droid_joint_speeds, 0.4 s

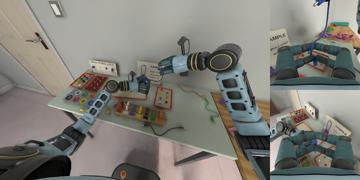R joints 57 27 -31 111 67 -75 94, 538 -14 287, 48 73 -48, 82 -57 -3, 0, tips 19 -3 109, 19 6 111, -19 5 110, -19 -6 110. L joints 21 21 -19 104 90 -49 37, 537 13 169, 39 -92 -4, -92 -39 -1, 0, tips 19 4 107, 19 -5 108, -19 -7 110, -19 7 110. Torso joints 590. Base. Camera 131 18 514, 69 16 -71, 22 -97 0

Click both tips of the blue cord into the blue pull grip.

[-0.71, 0.14, 0.18, 0.08, 0.34, 0.68, -0.74, 1.00, 0.000, 0.000, 0.000, 0.000, 0.000, 0.000, 0.000, 0.000, 0.000, 0.000, 0.000, 0.000, 0.14, 0.05, 0.03, 0.05, -0.03, -0.05, 0.20, 1.00, 0.000, 0.001, 0.003, 0.000, -0.001, 0.004, 0.000, 0.000, 0.000, 0.000, 0.000, 0.000, -0.002, 0.000, 0.000, 0.000]
